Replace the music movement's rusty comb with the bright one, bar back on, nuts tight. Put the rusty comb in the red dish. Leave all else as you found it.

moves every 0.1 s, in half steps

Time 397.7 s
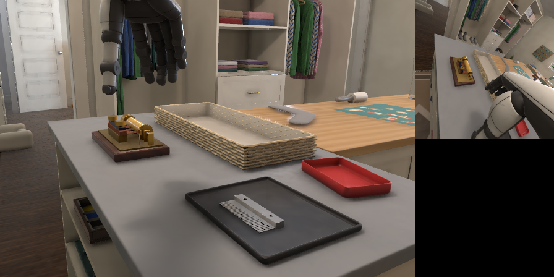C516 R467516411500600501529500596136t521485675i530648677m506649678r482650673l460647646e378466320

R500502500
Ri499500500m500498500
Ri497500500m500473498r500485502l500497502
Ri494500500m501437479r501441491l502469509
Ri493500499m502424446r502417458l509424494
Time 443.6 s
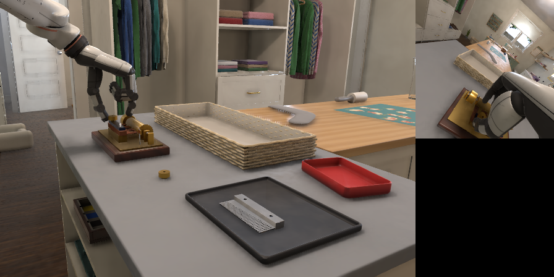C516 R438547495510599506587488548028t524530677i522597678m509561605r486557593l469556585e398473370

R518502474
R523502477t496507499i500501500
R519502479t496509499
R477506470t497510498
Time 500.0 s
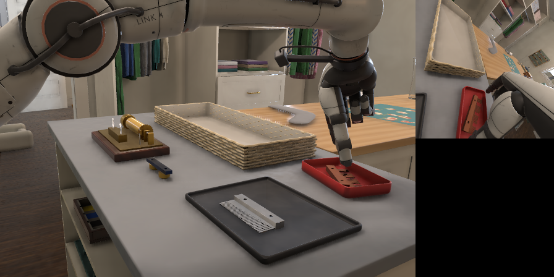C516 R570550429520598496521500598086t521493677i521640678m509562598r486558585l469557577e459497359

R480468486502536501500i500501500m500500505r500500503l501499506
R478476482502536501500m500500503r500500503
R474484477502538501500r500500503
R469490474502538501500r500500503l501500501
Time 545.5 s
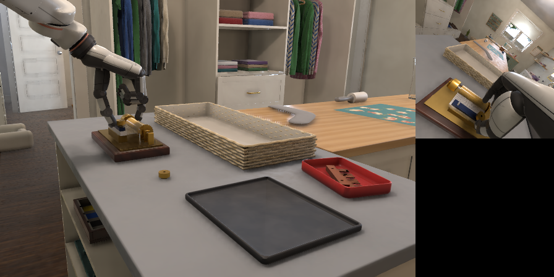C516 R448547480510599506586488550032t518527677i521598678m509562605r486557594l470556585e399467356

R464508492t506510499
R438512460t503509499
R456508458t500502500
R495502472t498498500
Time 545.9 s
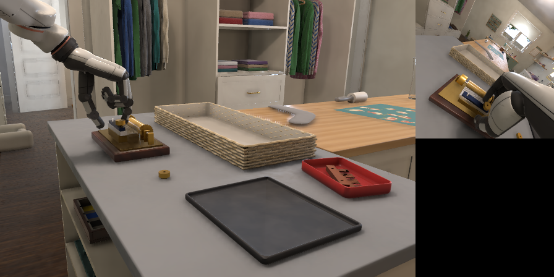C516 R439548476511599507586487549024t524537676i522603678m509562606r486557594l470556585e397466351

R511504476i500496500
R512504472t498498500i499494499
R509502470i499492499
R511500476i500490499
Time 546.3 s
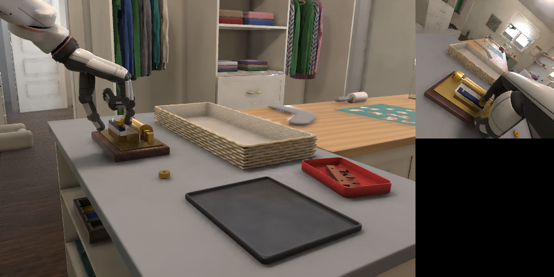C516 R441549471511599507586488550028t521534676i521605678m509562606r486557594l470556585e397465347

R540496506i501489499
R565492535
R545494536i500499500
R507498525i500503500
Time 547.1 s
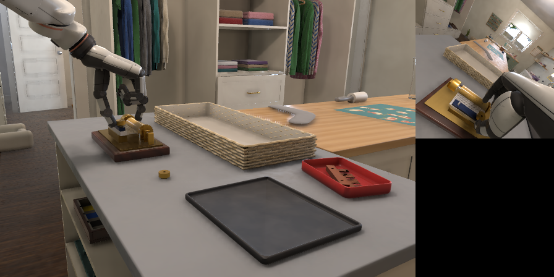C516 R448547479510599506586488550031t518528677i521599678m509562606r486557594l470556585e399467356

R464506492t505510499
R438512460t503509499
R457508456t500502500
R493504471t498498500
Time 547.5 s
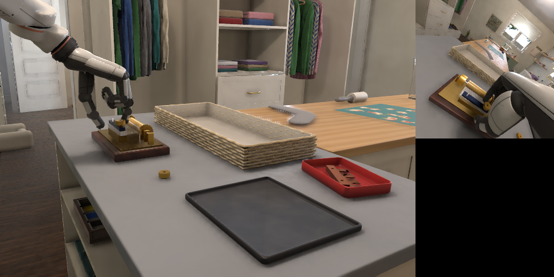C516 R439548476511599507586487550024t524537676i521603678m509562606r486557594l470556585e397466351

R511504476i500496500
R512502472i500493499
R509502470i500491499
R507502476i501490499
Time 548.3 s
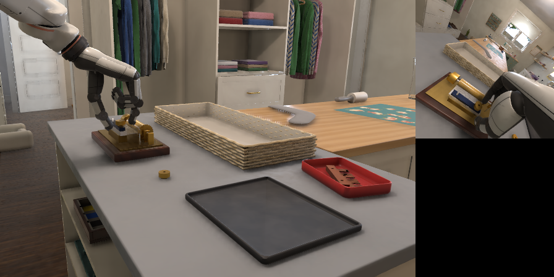C516 R446548472510599506586488550022t522534676i522595678m509562605r486557594l470556585e398466349

Ri499504500
hold
hold
hold
hold
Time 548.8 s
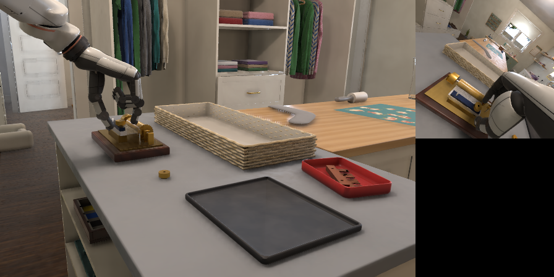C516 R446548472510599506586488549024t522534676i521598678m509562606r486557594l470556585e398466349

R517498507
R530494516
R519496518
R496500517
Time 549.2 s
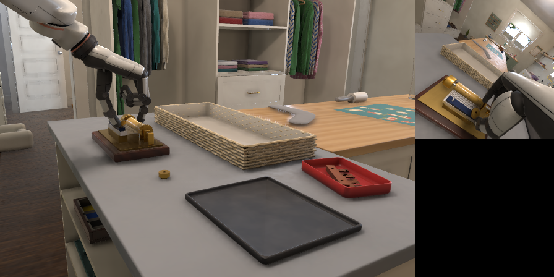C516 R450547475510599506586488550026t520533676i521598678m509562606r486557594l470556585e399466352

R486502520
R487502523
R492502526t506504500
R491502523t507507500
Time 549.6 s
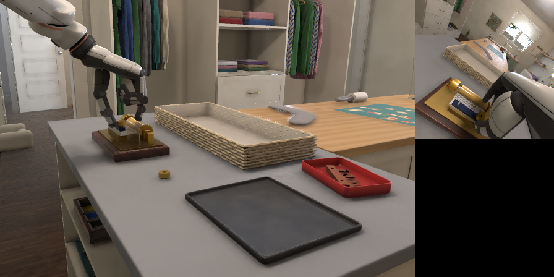C516 R448547479510599506586488550031t517528677i521598678m509562606r486557594l470556585e399467356

R464508492t506510500
R440512461t503509499
R457508456t500502500
R493504471t498498500
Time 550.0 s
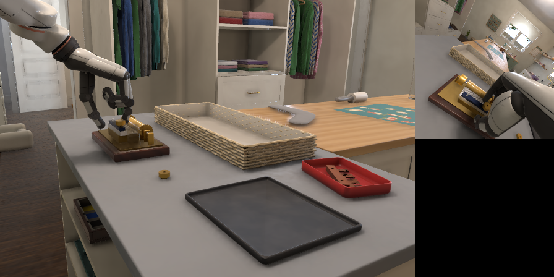C516 R439548476511599507586487549024t524537676i521602678m509562606r486557594l470556585e397466351

R511504476i500497500
R512502472t498498500i500495500
R509502470i500493499
R509502477i500492499
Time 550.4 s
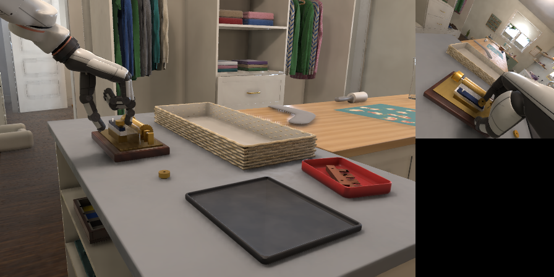C516 R441549471511599507586488550027t522534677i521604679m509562606r486557594l470556585e397465347

R537496506i500491499
R564490534i500493499
R544494535i500499500
R507498525i500502500
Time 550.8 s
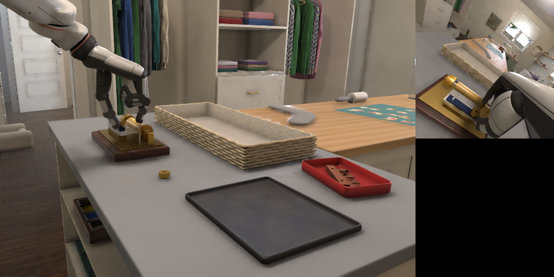C516 R450547475510599506586489550024t520533677i522596678m509562605r486557594l470556585e399466352

R486500520i500503500
R486502524t504503500
R491502528t505505499
R491502520t506507499
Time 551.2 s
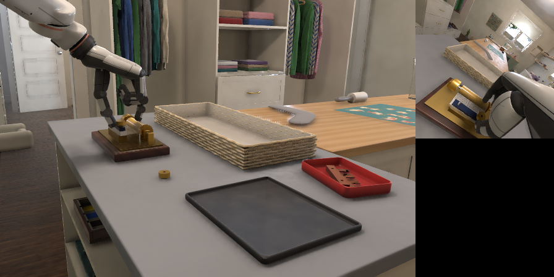C516 R447547480510599506586488550032t519527677i522599678m509562606r486557594l470556585e399467356

R465506491t505510499
R441512459t503509499
R456508458t500502500
R495504472t498498500
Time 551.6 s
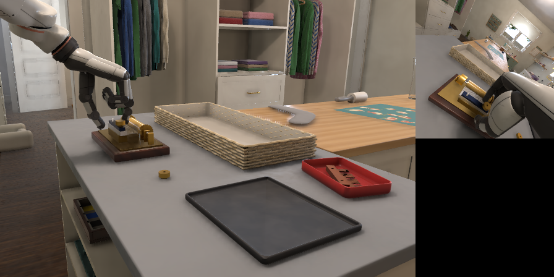C516 R439548476511599507586487549024t524537676i522602678m509562606r486557594l470556585e397466351

R513504477
R514502473i499494499
R508502471t499499500
R509500477i500492499
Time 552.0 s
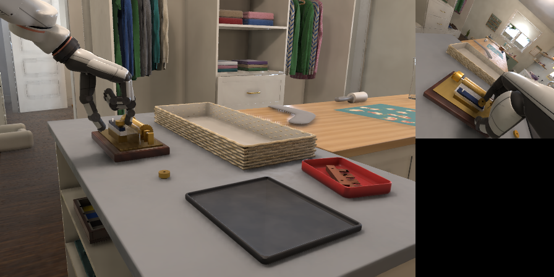C516 R441549472511599507586488550027t522535676i521604678m509562606r486557594l470556585e397465347

R537496506i501492499
R564490534i500493500
R544496535i500499500
R507498525i500502500
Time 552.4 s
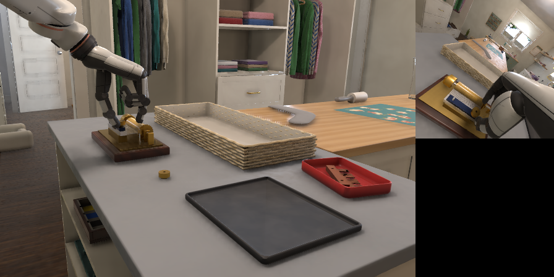C516 R450548475510599506586489550024t520533676i521596678m509562605r486557594l470556585e399466352

R488498521
R486502524t504502500
R492502526t506505500
R491502520
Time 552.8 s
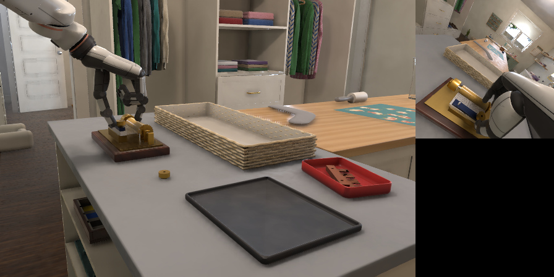C516 R448547480510599506586488550031t519527677i522598678m509562606r486557594l470556585e399467356

R464508492t505510500
R440512461t503509499
R459508457t500502500
R495502472t498498500i499501500
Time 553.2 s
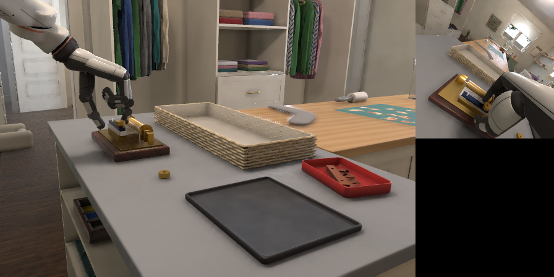C516 R439548476511599507586487550024t524537676i522602678m509562606r486557594l470556585e397466351

R511504476i499497500
R512504472i499495500
R509502470t499499500i500493499
R510500478i500491499
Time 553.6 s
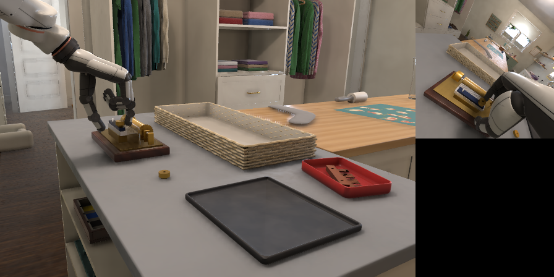C516 R441549471511599507586488550027t522534677i521604679m509562605r486557594l470556585e397465347

R539496507i500491499
R564490534i500493499
R545494536i500499500
R507498525i500502500
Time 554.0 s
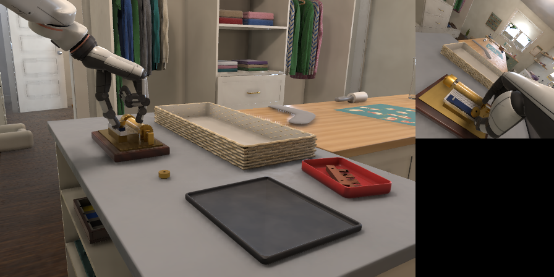C516 R450548475510599506586489550024t520533677i521596678m509562605r486557594l470556585e399466352

R488500521i500503500
R486502524t504502500
R491502528t506504500
R492502522t507507499
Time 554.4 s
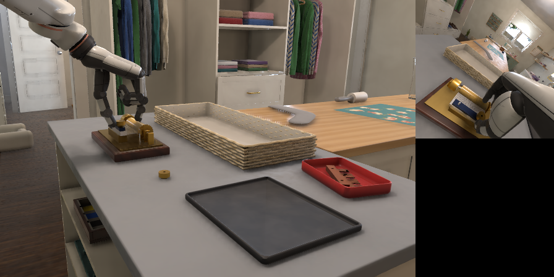C516 R448547479510599506586488550031t518528677i522599678m509562606r486557594l470556585e399467356

R465506491t505509499
R441512459t502509499
R459508457t499502500
R493504471t498498500
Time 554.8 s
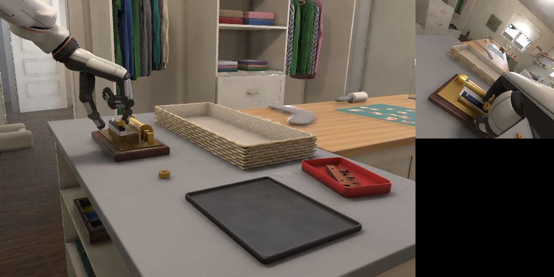C516 R439549475511599507586487550024t524537676i522602678m509562606r486557594l470556585e397466351

R511504476
R514504473i500494499
R508502471t499499500i500493499
R506500477i500492499
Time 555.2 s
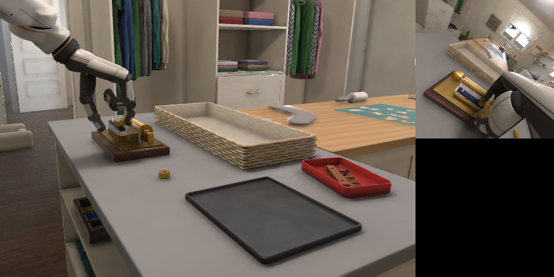C516 R441549471510599507586488550027t522534676i521604678m509562606r486557594l470556585e397465347

R521498498i500491499
R535496517i500492499
R527498517i500498500
Ri500502500
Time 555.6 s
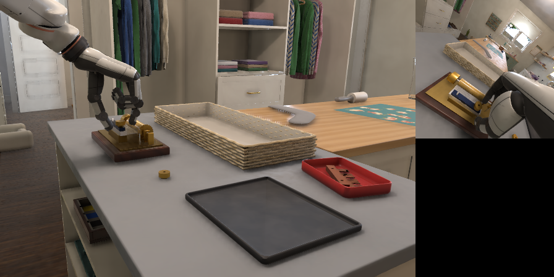C516 R446548472510599506586488550024t521534676i522596677m509562605r486557594l470556585e398466349

Ri500503500
hold
hold
hold
hold
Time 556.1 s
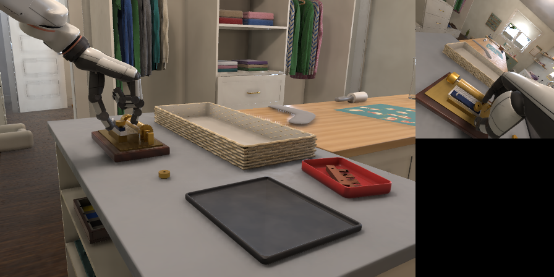C516 R446548472510599506586488549025t521534676i522599678m509562606r486557594l470556585e398466349

R517498507
R530496516
R519498518
R496500517
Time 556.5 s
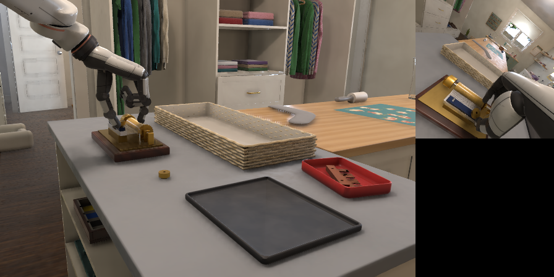C516 R450547476510599506586488550027t519532676i522599678m509562606r486557594l470556585e399466352

R486500520
R487502523t504502500
R492502526t505505500
R491502523t506507500
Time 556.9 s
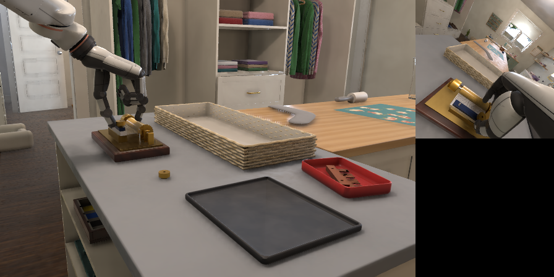C516 R447547480510599506586488550032t520527677i522599678m509562606r486557594l470556585e399467356

R464506492t506510499
R440512461t503510499
R459508457t500502500
R495504472t498498500
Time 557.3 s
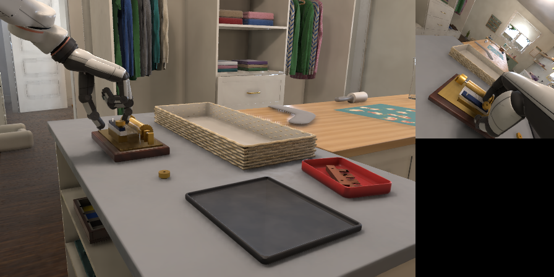C516 R439549476511599507586487549023t524537676i522602678m509562606r486557594l470556585e397466351

R511504476
R512502472t498498500i499495500
R508502471i499493500
R509500477i500492499
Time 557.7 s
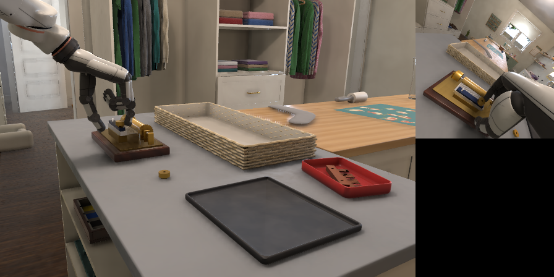C516 R441549471510599507586488550027t521534677i521604679m509562605r486557594l470556585e397465347

R537496506i500491499
R564490534
R545494536i500499500
R507498525i500502500
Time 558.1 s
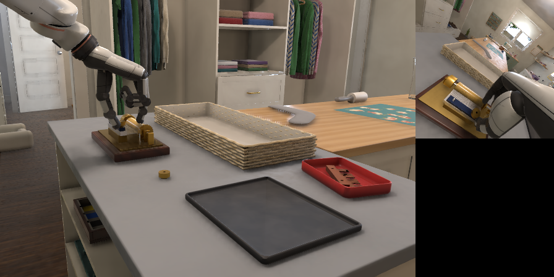C516 R450548475510599506586489550025t520533677i521596678m509562605r486557594l470556585e399466352

R486500520i500503500
R487502523t504502500
R492502526t506504500
R491502523t507507499
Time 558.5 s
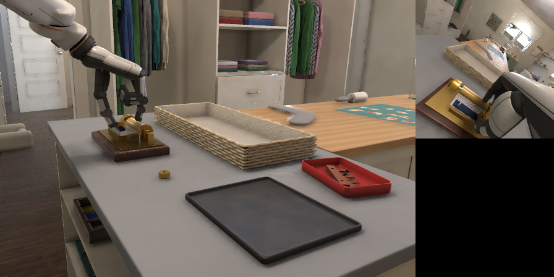C516 R448547480510599506586488550032t519527677i521599678m509562606r486557594l470556585e399467356

R464508492t506510499
R440512461t503509499
R457508456t499502500
R495502472t498498500
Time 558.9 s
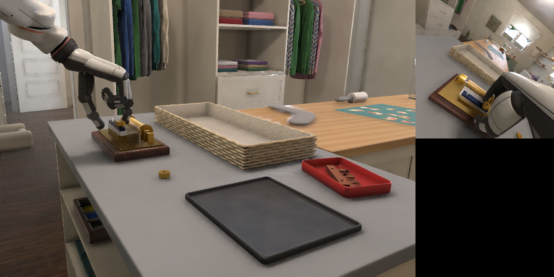C516 R439549476511599507586487550024t524537676i522602678m509562606r486557594l470556585e397466351

R513504477t498497500
R514504473t498498500i499494499
R506502470i500493499
R509500477i500492499
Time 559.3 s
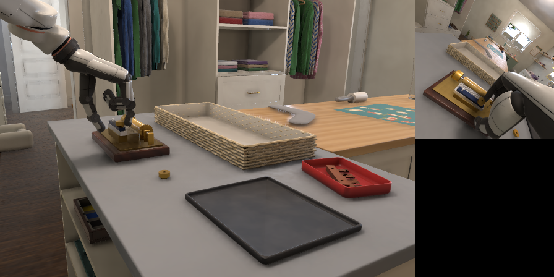C516 R441549470510599507586488549027t521534676i521603678m509562606r486557594l470556585e397465347

R537494506
R564490534i500493499
R545494536i500499500
R507500525i500502500
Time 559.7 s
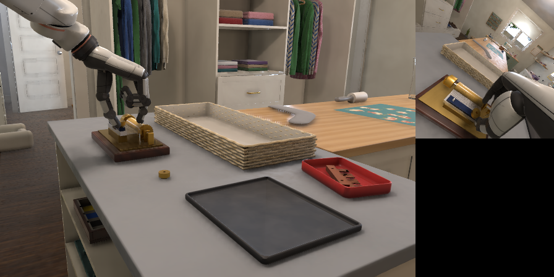C516 R450548475510599506586489550024t520533676i521596678m509562605r486557594l470556585e399466352

R486500520
R485500521t504502500i500502500
R491502528t506504500
R491502523t508507500
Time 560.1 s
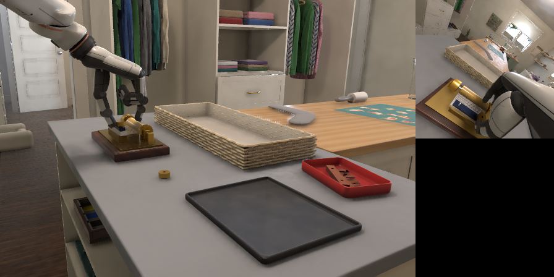C516 R447548480510599506586488550032t519527677i522599678m509562606r486557594l470556585e399467356

R464508492t507510499
R440512461t504510499
R459508457t499502500
R495504472t497498500
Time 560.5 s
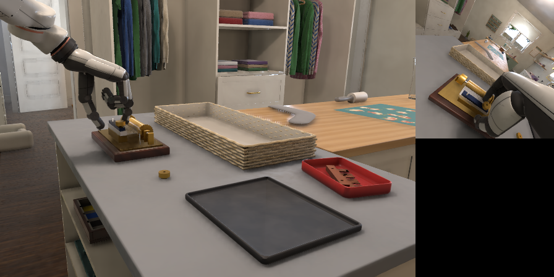C516 R439549475511599507586487550024t524536676i522603678m509562606r486557594l470556585e397466351

R511504476
R512502472i499495500
R509502470i499493499
R510500475i499491499
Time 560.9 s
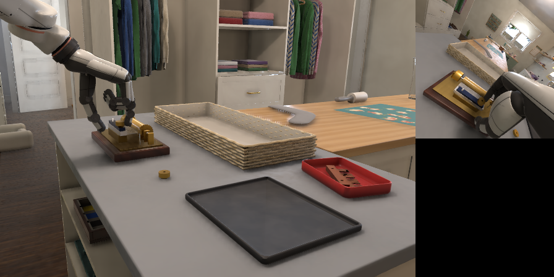C516 R441549470510599507586488549026t522534676i521602678m509562605r486557594l470556585e397465347

R537496506t500499500i500492499
R564490534i501493499
R543496537i500499500
R507498525i500502500
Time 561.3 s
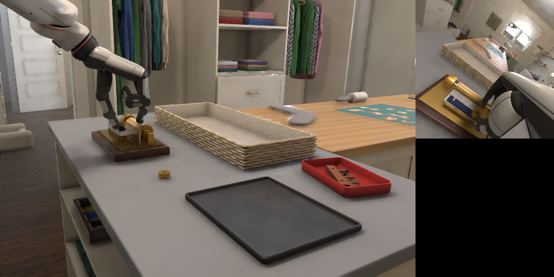C516 R450548475510599506586489550024t521533676i522596678m509562605r486557594l470556585e399466352

R486500520
R487500523i500502500
R491500528t507503500
R489502524t510506500
